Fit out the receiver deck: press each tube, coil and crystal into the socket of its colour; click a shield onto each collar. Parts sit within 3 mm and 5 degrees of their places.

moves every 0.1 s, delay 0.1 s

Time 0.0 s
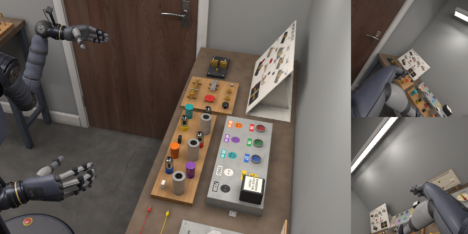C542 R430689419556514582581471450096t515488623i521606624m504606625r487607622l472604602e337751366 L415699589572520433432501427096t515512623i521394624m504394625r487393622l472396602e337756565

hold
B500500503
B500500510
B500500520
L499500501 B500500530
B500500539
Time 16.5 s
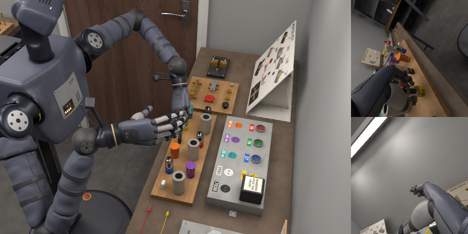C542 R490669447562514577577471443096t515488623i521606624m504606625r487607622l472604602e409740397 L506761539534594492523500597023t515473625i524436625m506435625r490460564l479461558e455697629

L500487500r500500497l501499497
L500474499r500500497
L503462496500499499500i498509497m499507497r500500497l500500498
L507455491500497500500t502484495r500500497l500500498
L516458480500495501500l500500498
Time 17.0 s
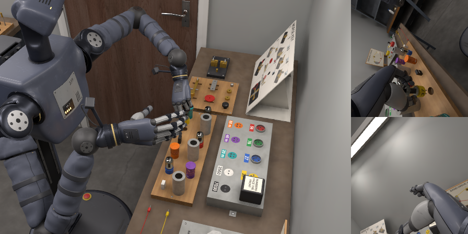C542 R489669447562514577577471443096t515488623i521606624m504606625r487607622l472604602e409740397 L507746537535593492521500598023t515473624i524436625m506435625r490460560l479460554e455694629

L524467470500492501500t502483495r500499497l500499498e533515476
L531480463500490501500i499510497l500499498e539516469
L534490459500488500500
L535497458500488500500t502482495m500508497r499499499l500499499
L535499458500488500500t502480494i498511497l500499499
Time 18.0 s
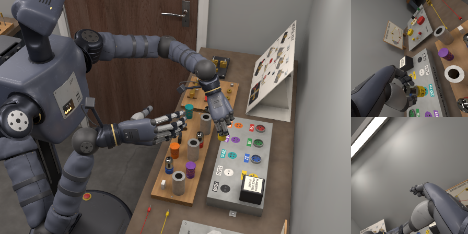C542 R490669447562514577577471443096t515488623i521606624m504606625r487607622l472604602e409740397 L543736495531595506480501598022t515473624i524436626m506435625r490458556l478458551e490707585

L535501458500488500500
L535503458500488500500e512493446
L535507459500488500500e508491445
L532516463499489499500
L526524470499491499500
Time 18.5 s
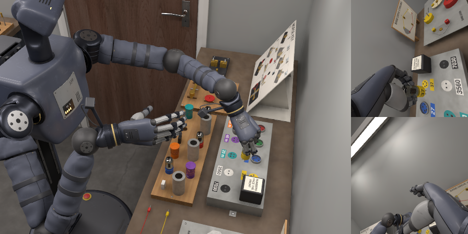C542 R490669447562514577577471443096t515488623i521606624m504606625r487607622l472604602e409740397 L561738473528595512459500591022t515473624i524436626m506435625r490458556l478458551e496704556

L517526482500495499500
L508523493500498499500
L502515500
hold
L500501501
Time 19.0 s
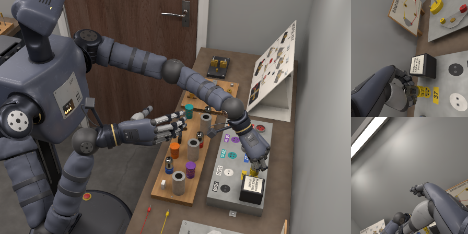C542 R490669447562514577577471443096t515488623i521606624m504606625r487607622l472604602e409740397 L565747469528595514455500589022t515473624i524436626m506435625r490458556l478458551e495706547

hold
L500501500t502477492i498513495m500510496r500499500
L500503500500501500500t502473491i498515495m500512496
L500506501t502473490m500512495
L500506501499501500500i498515495
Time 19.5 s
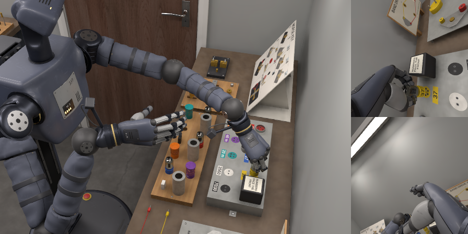C542 R490669447562514577577471443096t515488623i521606624m504606625r487607622l472604602e409740397 L565749469528595514455500589022t514473624i524436625m506435625r490457556l478458551e495707547

L501506500t503472490
L500506500
L499507500
hold
L500502500
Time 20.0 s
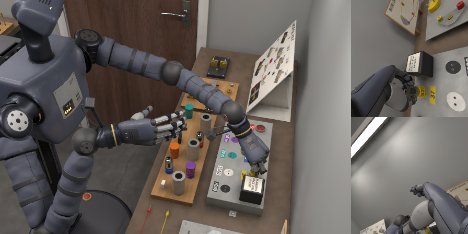C542 R490669447562514577577471443096t515488623i521606624m504606625r487607622l472604602e409740397 L566752469528595513456501590022t515472624i524436625m506435625r490457556l478458551e494709547

hold
hold
L500502500t504467487i497518493m499515493
L500505500t507454476i496525489m499522489
L500507500t507453474i496526488m499523488
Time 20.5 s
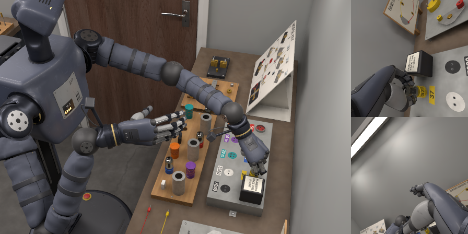C542 R490669447562514577577471443096t515488623i521606624m504606625r487607622l472604602e409740397 L566753469528595513456501590021t515472624i525437625m506436625r490457556l478458551e494709547

L500507500t508451473i494527488m498524488
L499510500
L500514500
L499518499
L498521500t505450471i491524489
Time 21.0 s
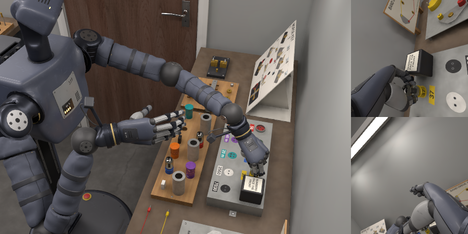C542 R489669448562514577577471443096t515488623i521606624m504606625r487607622l472604602e409740397 L566754469529595512455503589020t517473624i528439625m512436625r490457556l478458551e494710547

L498521500
hold
L498520499t506450472i490522490
hold
L498518499t506453474i490520491m494522489
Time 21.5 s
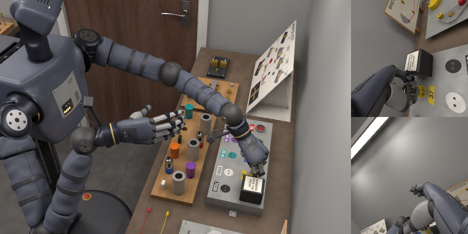C542 R489669448562514577577471443096t515488623i521606624m504606625r487607622l472604602e409740397 L566754469530595512455503589019t516472624i530440624m511436625r490457556l478458551e494710547

L498507499t505456478i490518492m494521490
L499497499t504459480i491517493m494519491
L499495499t505461482m496519492
L501494500t506462484m500518492
Lt506463484i496518493
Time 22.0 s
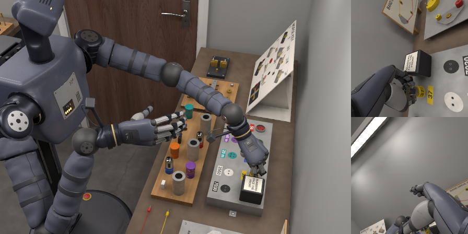C542 R490669447562514577577471443096t515488623i521606624m504606625r487607622l472604602e409740397 L565754469528595513456501590020t514472624i525438625m505436625r490457556l478458551e494710547

Lt505464485m500517492
Lt503472490i496513495m500513494
L500496499t501490498i498505499m500505499
L500497499t500501500i500499500m500499500
Lt500501500i500498500m499498500
L500495500t500502499i500497499m500497499
L500487500t500503499i500496500m500496500
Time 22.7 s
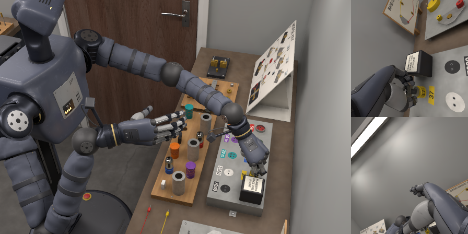C542 R490669447562514577577471443096t515488623i521606624m504606625r487607622l472604602e409740397 L566752469528595512456501590026t514476625i525436625m506433625r490457556l478458551e494709547

L498479501t500510499i499488500m500489500r500502503l501502502
L486473503501501500500t501511500i499487500m500488500r500503504l500501503e504489514
L472474506501502500500t501507500m500492500r500501505l501502506e504493524
L460483508501503499500r500501503l500501505e502500530
L452495509501504499500i499498500r500500502l500501502
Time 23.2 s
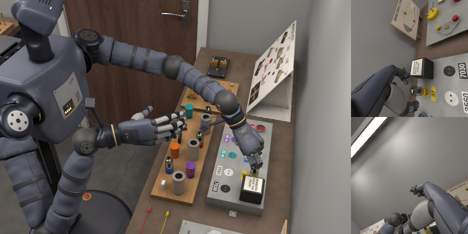C542 R490669447562514577577471443096t515488623i521606624m504606625r487607622l472604602e409740397 L555740470530595513458501591049t515486624i525422625m506421625r490459561l479460557e496706556

L449501510501504500500r500500502l500500502
L448502510501504500500r500500502
L448502509501504500500t500499501r500500502
L448502509501503500500r500500502l500500501
L448501509501503500500r500500502
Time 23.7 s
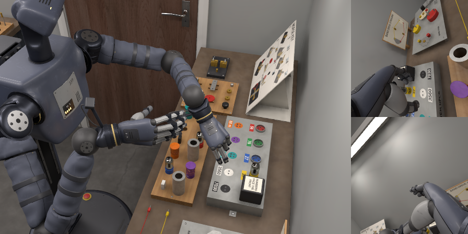C542 R490669447562514577577471443096t515488623i521606624m504606625r487607622l472604602e409740397 L528740475532594511465501594050t515486625i524421625m506421625r490459564l478461559e493711570

L448501509501504500500r500500502e496504515
L448502509501504499500l501500501e497503512
L448503509501504499500
L451505509501504500500
L456506508501503500500
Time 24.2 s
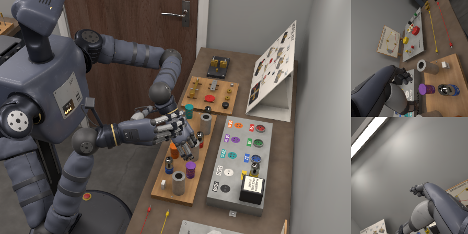C542 R490669447562514577577471443096t515488623i521606624m504606625r487607622l472604602e409740397 L500741480535593510472501596049t515485625i524421625m506421625r490459566l479461560e491714576

L468510506501502500500
L481511503
L492508501
hold
hold
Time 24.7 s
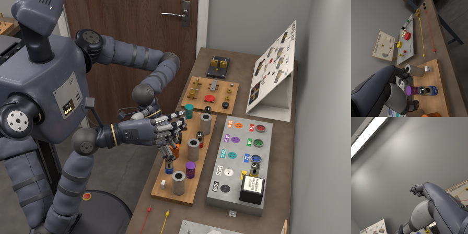C542 R490669447562514577577471443096t515488623i521606624m504606625r487607622l472604602e409740397 L491745482536593510473500596049t515485625i524421625m506421625r490459566l479461560e490717576

hold
L500511500t500495500i500505501m500505500
L500524500
L500531501t500495500i500505500m500505500
L500530500t500495500i500507500m500505500
L500523500499501500500t500495500i500506500m500505500
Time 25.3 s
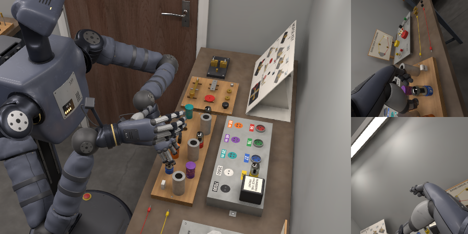C542 R490669447562514577577471443096t515488623i521606624m504606625r487607622l472604602e409740397 L491755482535593510473500596039t515480625i524426626m506427625r490459566l479461560e487723578

L499515500t500495500i500506500m500505500
L499507501500500500500t500495500i500506500m500505500
L500502500t500494500i500506500m500505500
Lt500494500i500506500m500505500
Lt500497499i500502499m500501499
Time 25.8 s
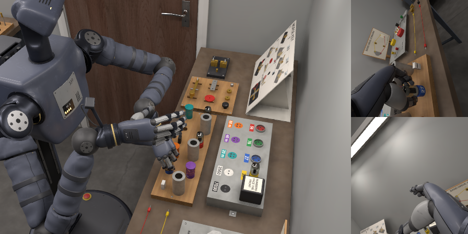C542 R490669447562514577577471443096t515488623i521606624m504606625r487607622l472604602e409740397 L491761482535593509474500597025t515474625i524435626m506434626r490459566l479461560e485725579

Lt501489497i499505498m500503498r500500499l500500499
Lt502482494i499508497m500507497r500500497l500500497
L500498500t502478493i498511497m500509497
L500488500r500500497l501500497e505491499
L501476500i498512497m500510497r500500497l501500498
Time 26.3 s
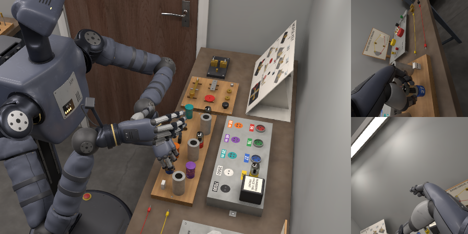C542 R490669447562514577577471443096t515488623i521606624m504606625r487607622l472604602e409740397 L491760482535593510474500597022t515472624i524435626m506434625r490460563l479461557e486723578

L506464501i498512496m500510496l501500498
L513458502500501501500r500500497l500500498
L527464503500503501500
L540475504500504501500r500500497l500500498
L548486505500504501500
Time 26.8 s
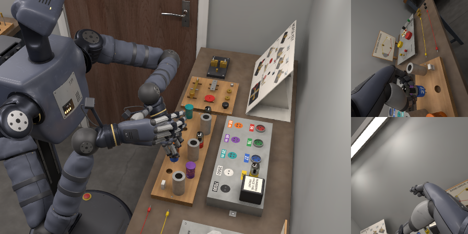C542 R489669447562514577577471443096t515488623i521606624m504606625r487607622l472604602e409740397 L499742482535593508477500597022t515472624i524436625m506435625r491460559l479460554e490712580

L551495505500504500500
L552499505500505500500r499499498l500499499
L552500505499505501500
L552500505499504501500
L552500505500504500500t503479494r500498499l500499499
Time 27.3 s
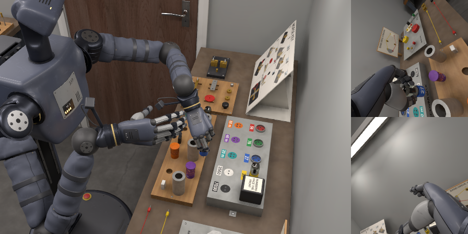C542 R490669447562514577577471443096t515488623i521606624m504606625r487607622l472604602e409740397 L527740485533594505485500599022t515472624i524436625m506435625r490459557l479459552e491708582

L552499504500505500500
L551500505500505500500e506493485
L551501505500505500500e507492480
L551503505500504500500
L549508505499504500500
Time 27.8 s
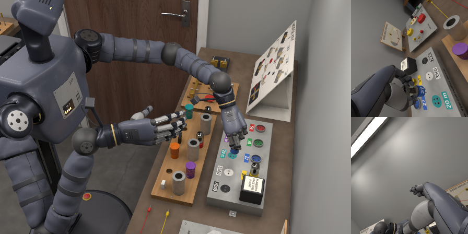C542 R490669447562514577577471443096t515488623i521606624m504606625r487607622l472604602e409740397 L555740488533595502494500600022t515472624i524436625m506435625r490457556l478459551e494705572

L543513504500504500500
L529517503
L514517502500501499500
L504511502
L500503501
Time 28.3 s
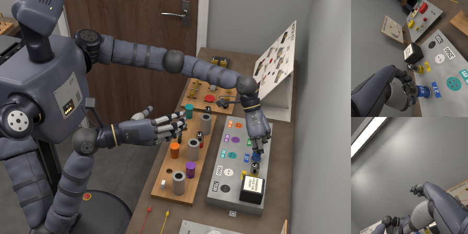C542 R490669447562514577577471443096t515488623i521606624m504606625r487607622l472604602e409740397 L571748489532595500498500600022t515472624i524436625m506435625r490457556l478459551e496706561

hold
hold
L500503500500498499500t503476492i498513496m499511496
L499505501499496499500t504472490i498515495m499513495
L499506501t504471489
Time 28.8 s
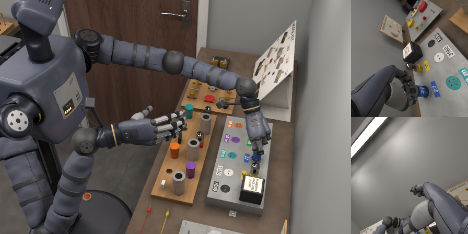C542 R490669447562514577577471443096t515488623i521606624m504606625r487607622l472604602e409740397 L571749489533594501496501600022t515472624i524436625m506435625r490457556l478459551e495707562

L499505500
L499506500500499500500
L500507500
L500505500
hold
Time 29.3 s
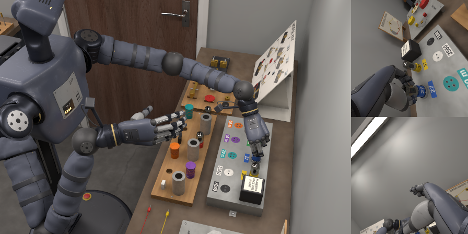C542 R490669447562514577577471443096t515488623i521606624m504606625r487607622l472604602e409740397 L571752490533594501494501600021t515472624i524436625m505435625r490457556l478459551e495709563

hold
hold
L500502500t505460481i496522491m500519491
L500505500t507453474i496526489m500523488
L500507500t507451472i496528488m499525487
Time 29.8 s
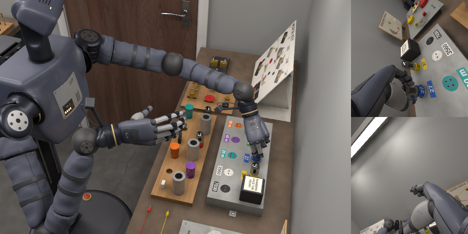C542 R490669447562514577577471443096t515488623i521606624m504606625r487607622l472604602e409740397 L571753490533594501494501600021t516471624i524436625m508435625r490457556l478459551e495709562

L500507500
L499510500t507450471i496526488
L500514500
L500517500
L500519500
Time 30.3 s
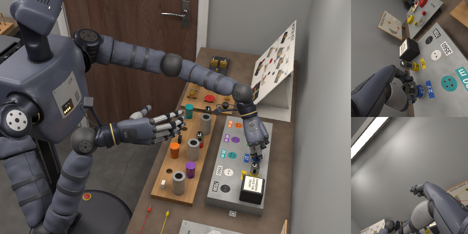C542 R489669447562514577577471443096t515488623i521606624m504606625r487607622l472604602e409740397 L571754490535594500493502600019t514471624i528440624m507435625r490457556l478459551e494710562

Lt508451472i492522490m498525488
L500518500
L501518500
hold
L502516500t509454475i494522491m501523489
L502506500t509457478i495520492m501522490
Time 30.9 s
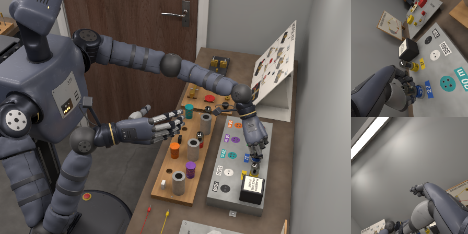C542 R488669448562514577577471443096t515488623i521606624m504606625r487607622l472604602e409740397 L570755490535594500494502600019t511471624i523439625m503435625r490457556l478459551e494711562

L503497500t509459480i497519492m502520491
L505495500t510461482i500519492m504519491
Lt507462483i497517493m503518492
L502496499t506463484
Lt506464484m501518492
